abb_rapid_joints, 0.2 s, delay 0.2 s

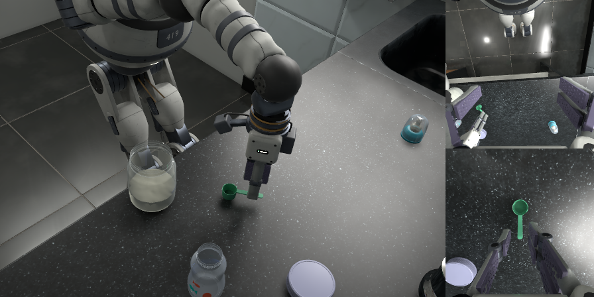R joints 137 -13 -43 43 43 -85 -49, 569 -235 52, 0 0 -100, -53 85 1, 31. L joints 163 10 94 78 -40 -109 75, 279 4 291, 0 0 -100, 7 100 0, 120. Torso joints 390. Camera 848 -703 655, -44 56 -70, 73 68 9
T_ROB_R: MoveAbsJ [136.5,-12.7,-43.0,43.2,43.4,-85.0,-49.4], vmax, fine, tool0;
T_ROB_R: g_MoveTo 30.8;
T_ROB_L: MoveAbsJ [162.8,10.0,93.9,78.1,-39.7,-109.3,75.2], vmax, fine, tool0;
T_ROB_L: g_MoveTo 120.0;
Set_torso [389.7];

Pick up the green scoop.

T_ROB_R: MoveAbsJ [135.5,-13.8,-42.1,46.9,43.8,-81.1,-50.6], vmax, fine, tool0;
